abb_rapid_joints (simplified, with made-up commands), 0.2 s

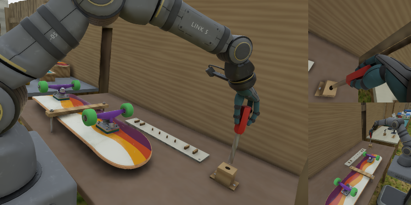R joints 20 34 -11 73 12 38 -9, 585 -258 217, 0 0 -100, 90 -43 0, 23, tips 12 24 106, 18 60 107, 3 60 107. Torso joints 585. Base. Camera 33 -398 377, 72 64 -28, 68 -72 14
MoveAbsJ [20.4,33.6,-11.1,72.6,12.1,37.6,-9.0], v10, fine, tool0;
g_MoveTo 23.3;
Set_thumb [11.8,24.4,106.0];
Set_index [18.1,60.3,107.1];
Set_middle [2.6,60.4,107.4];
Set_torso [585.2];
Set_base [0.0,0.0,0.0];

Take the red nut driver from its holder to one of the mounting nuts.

MoveAbsJ [25.6,28.6,-3.7,78.5,16.4,37.7,-23.3], v150, fine, tool0;
g_MoveTo 8.5;
Set_thumb [11.9,34.9,103.8];
Set_index [17.9,55.4,106.5];
Set_middle [3.0,56.1,106.5];
Set_base [0.0,0.2,0.0];
